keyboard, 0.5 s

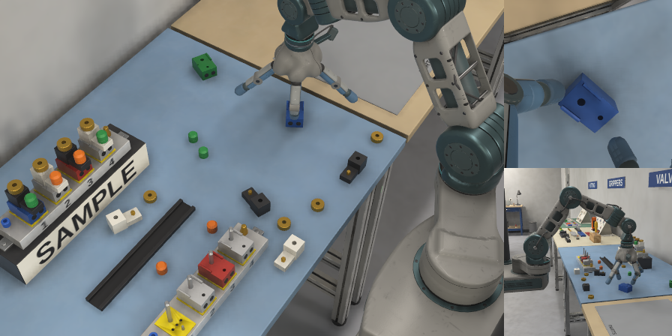R 92 1089 1103, 0 100 0, -10 0 -100, 65, tips 0 -42 158, 124 0 138, 0 42 157, -124 0 138. Base. Camera 1149, 0 77 64, 100 0 0

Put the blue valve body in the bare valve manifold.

> f29
